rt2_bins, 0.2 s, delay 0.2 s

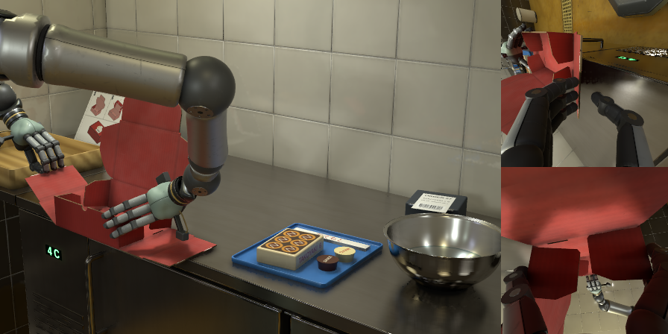R 503 -96 46, 1 81 -58, -100 6 7, 126, tips 0 -93 134, 23 90 135, 0 102 129, -23 94 134. L 508 262 93, 9 -70 -70, 4 71 -70, 19, tips 0 20 145, 23 -18 147, 0 -17 147, -23 -17 146. Base. Camera -558 -1325 632, 73 63 -28, 65 -76 0

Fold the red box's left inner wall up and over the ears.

0 127 127 128 128 128 128 0 128 128 128 128 128 128 128 128 128 128 127 128 128 128 128 128 128 128 216 128 128 128 128 128 128 128 128 128 128 128 128 128 128 128
